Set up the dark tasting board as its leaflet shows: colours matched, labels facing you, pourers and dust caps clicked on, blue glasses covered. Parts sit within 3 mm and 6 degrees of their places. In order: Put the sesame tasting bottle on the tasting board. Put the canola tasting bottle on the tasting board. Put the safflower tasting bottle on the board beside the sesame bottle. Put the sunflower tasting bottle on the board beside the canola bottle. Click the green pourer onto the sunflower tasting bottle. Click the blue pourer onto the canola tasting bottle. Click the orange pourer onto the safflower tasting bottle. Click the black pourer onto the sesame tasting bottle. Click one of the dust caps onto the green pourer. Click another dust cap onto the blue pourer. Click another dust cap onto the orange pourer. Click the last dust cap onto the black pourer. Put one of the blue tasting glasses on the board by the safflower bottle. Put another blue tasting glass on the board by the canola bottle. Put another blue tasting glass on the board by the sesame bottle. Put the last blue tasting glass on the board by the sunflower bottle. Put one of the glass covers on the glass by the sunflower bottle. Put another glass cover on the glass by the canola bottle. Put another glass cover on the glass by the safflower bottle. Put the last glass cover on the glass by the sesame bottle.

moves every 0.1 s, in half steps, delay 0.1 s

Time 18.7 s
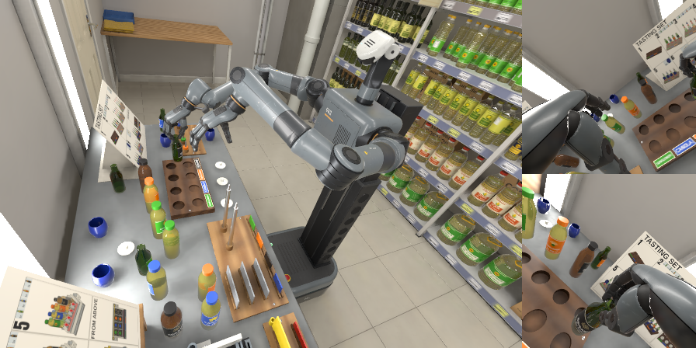C540 R434660479500600500414500449013t517534623i525565624m506561624r487542556e520607556 L478622424500600500593500537096t517513622i529394623m506393625r482393621e563590369

R487512487499488501500
R496506496
hold
R501498499500500500500
hold
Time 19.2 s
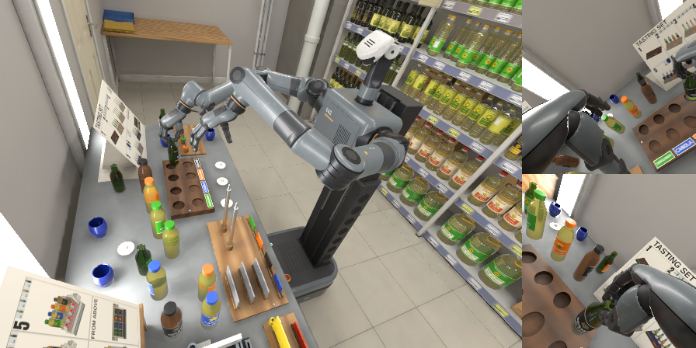C540 R431663476500600499419499442013t517534623i525565624m506561624r487542556e517609552 L478622424500600500593500537096t517513622i529394623m506393625r482393621e563590369

hold
R493504501e494492494
R484508501e497498492
R484510501500500503500t502523491r500501500
R489512500
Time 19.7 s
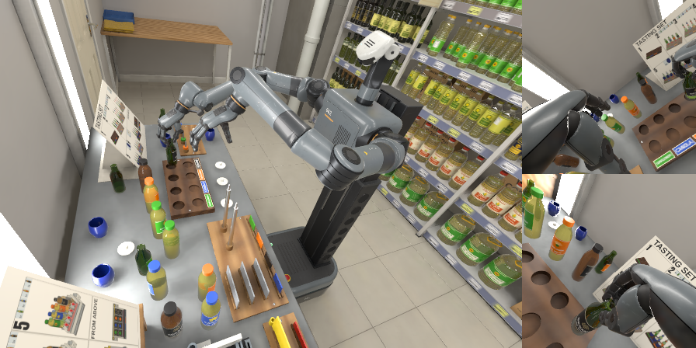C540 R429664476500600499419499442013t517534623i525565624m506561624r487542556e517608551 L478622424500600500593500537096t517513622i529394623m506393625r482393621e563590369

R494514503
R500510500
R500508500
R500506500
R501508501
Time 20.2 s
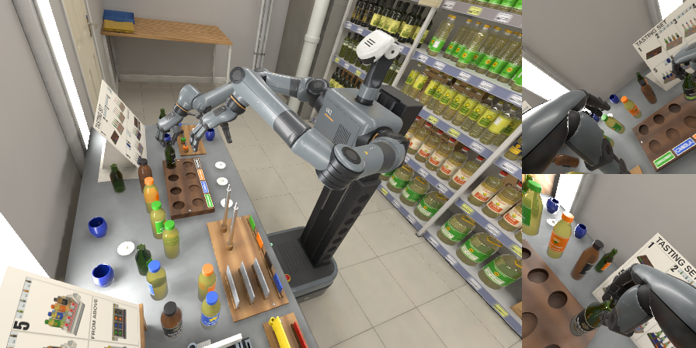C540 R428667476499600499419499442013t516534623i525564624m506561624r486543556e516610549 L478622424500600500593500537096t517513622i529394623m506393625r482393621e563589369

R501508501
R500508500
R500506500
hold
R501500499
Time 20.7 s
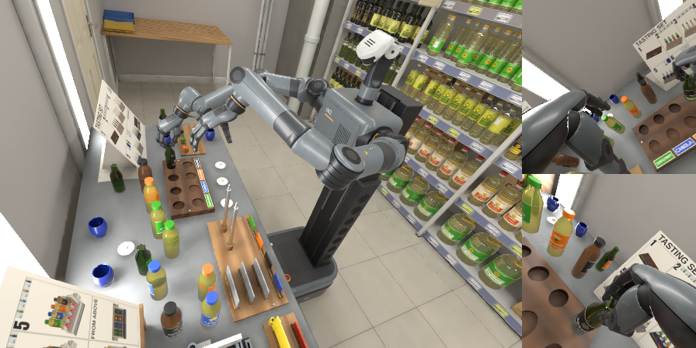C540 R428670476499600499419499442013t516534623i525564624m506561624r486543556e516611549 L478622424500600500593500537096t517513622i529394623m506393625r482393621e563589369

hold
hold
R500504500
R500508500
R501510501
R501508501
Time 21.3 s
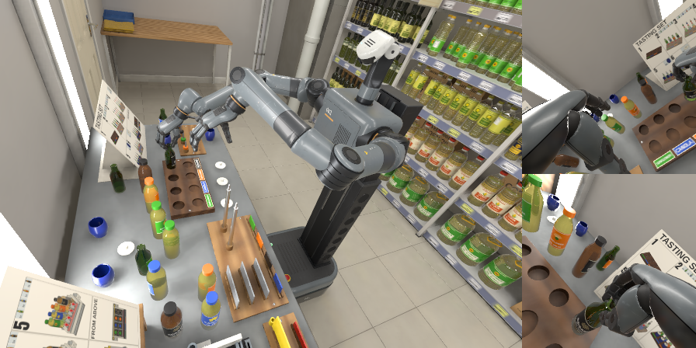C540 R428671476499600499419499442013t516534623i525564624m506561624r486543556e516612549 L478622424500600500593500537096t517513622i529394623m506393625r482393621e563589369

R501508499
R501506499
hold
R500502500t502517495i499490497m500492497
Rt501506498i500496499m500497499
Rt500499500i500501500m500501500
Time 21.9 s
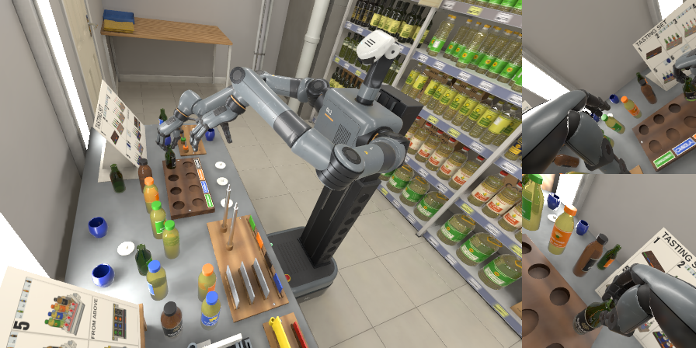C540 R428672476499600499419499442013t516533623i525564624m506561624r486543556e516613549 L478622424500600500593500537096t517513622i529394623m506393625r482393621e563589369

Rt500499500i500502500
Rt500499500i500502500m500502500
Rt500499500i500503500m500503500
Rt500496500i500504500m500505500
Ri500503500
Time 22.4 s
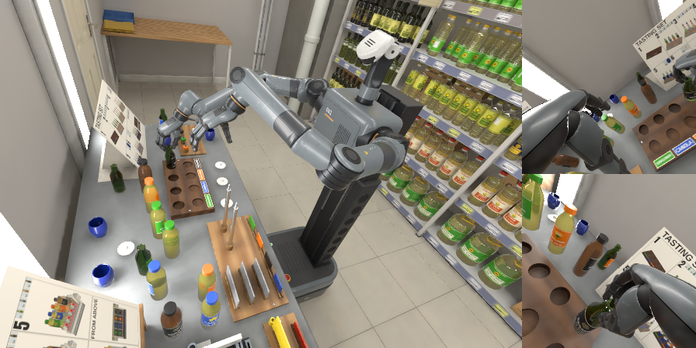C540 R428673476499600499419499442019t516530623i525568624m506564624r486543556e516613549 L478622424500600500593500537096t517513622i529394623m506393625r482393621e563590369

Rt500498500i500501500m500502500
Ri500498500
hold
Ri500498500
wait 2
R500492500
R500484500
